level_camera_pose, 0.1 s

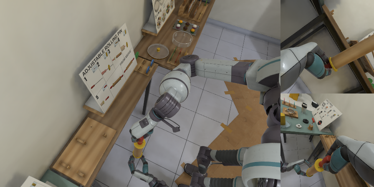R 49 853 303, -1 100 -1, -93 -1 -37, 13, tips 20 33 153, 24 77 155, 9 56 78. L 48 1161 297, -17 -3 98, 99 -2 17, 18, tips 21 -38 153, 29 -74 155, 6 -78 155. Base. Camera 1804, 5 83 55, 100 -6 0
R512713326499600499407499463013t500500500i500500500m500500500 L512790324483497598599498517018t500500500i500500500m500500500 B500500500

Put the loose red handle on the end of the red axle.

R512714326499600500400499506000t503513497i501489496 L512790324483497598598498517003t504474491i500517494m500509497
